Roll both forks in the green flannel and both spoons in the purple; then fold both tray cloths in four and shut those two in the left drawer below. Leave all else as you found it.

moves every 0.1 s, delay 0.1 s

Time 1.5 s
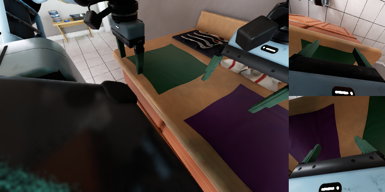C552 R552546290500600501444499583110e580505219 L489550327500600501443500582110e413506342 E556552

hold
E491494
E468478
E435456
E401433
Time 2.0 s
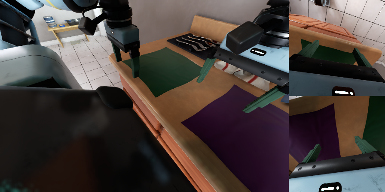C548 R545548294500600500435499576110e581506227 L479552324500600501435500576110e402507330 E549548

E376416
E364407
E366408
E382420
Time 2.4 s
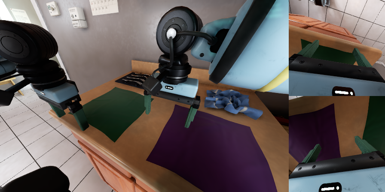C526 R505556304499600500405499530110e571514266 L433560295500600501405500530110e364515260 E518527

E412440
E448464
hold
hold
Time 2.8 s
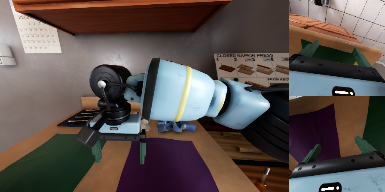C514 R482561302499600500400499501110e556519285 L416565272500600501400500500110e360520217 E501515

hold
hold
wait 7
R505499499500498500500
R511499498500495500494
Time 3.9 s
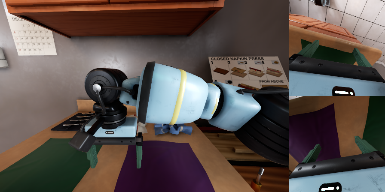C514 R481561301499600500400499499110e557519285 L415565271500600501400500499110e361520216 E500514

R517499498500491500500
R521498497500488500490
R524497496500486500500
R526497496500485500496
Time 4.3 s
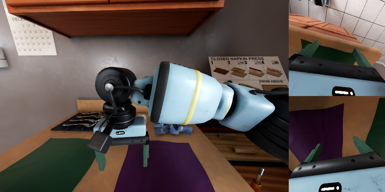C514 R489560300499600500401499485100e565520286 L415565271500600501400500499110e361520216 E500514

R527498496499484500500
R527497496499484499495
R527497496500485499500
R527497495500485500496e526501496
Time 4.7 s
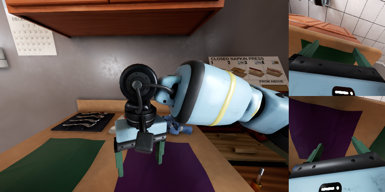C514 R501559298500600500408500462091e576522286 L415565271500600501400500499110e360520216 E500514

R527497495500485500500
R527497496500485500495
R527498496499485499500
R527497496499485499496e524500492
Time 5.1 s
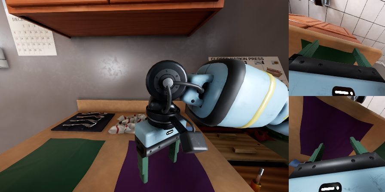C514 R512558297499600500419500442082e587524284 L415565271500600501400500499110e360520216 E500514

R527497496500485500500e526499490
R527497496500485500495e525503491
R527497496500485500500e523506492
R527497496500485500496e523506491
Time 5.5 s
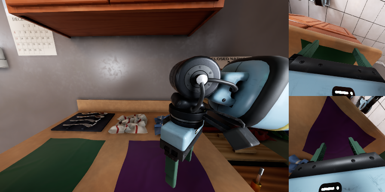C514 R524556295499600500434500425073e598525280 L415565271500600501400500499110e360520216 E500514

R527497496500485499500
R527497496499485499495
R526497496499484500500
R527497496500484500496
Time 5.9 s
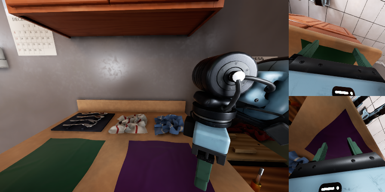C514 R536555293500600500453500412064e607529276 L415565271500600501400500499110e361520216 E500514

R526497495500485500500
R521498496500488500500e510515497
R511499498e503517503
Re499508503
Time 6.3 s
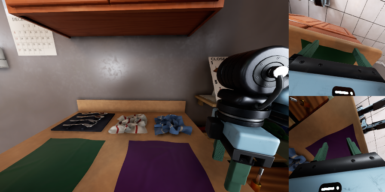C514 R546554291499600500471500404060e613535274 L415565271500600501400500499110e360521216 E500514

R500500500500500499500
hold
hold
B499502494
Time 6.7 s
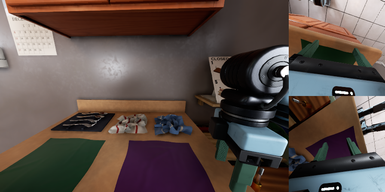C514 R546554291500600500472500404060e613534274 L415565271500600501400500499110e361520216 E500514

B498506485
B496510474
B494514463
B492517453
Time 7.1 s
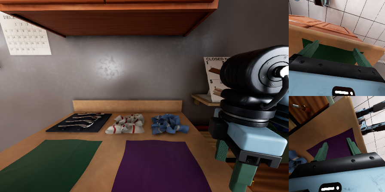C514 R546554291500600500472500404060e613534271 L415565271500600501400500500110e360520218 E500514

B491520445
B491524438
B490526431
B490528426
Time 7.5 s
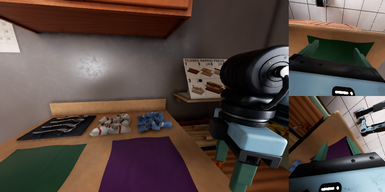C514 R546554291500600500471500404060e613534270 L415565271500600501400500499110e360520219 E500514

B489529423
B489530421
B489530421
B489529422
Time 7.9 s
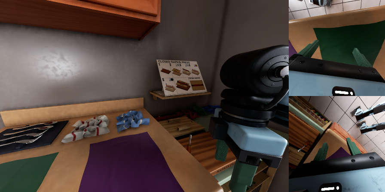C514 R546554291500600500472500404060e613534270 L415565271500600501400500499110e360520220 E500514

B489528425
B490526429
B491524435
B492522443
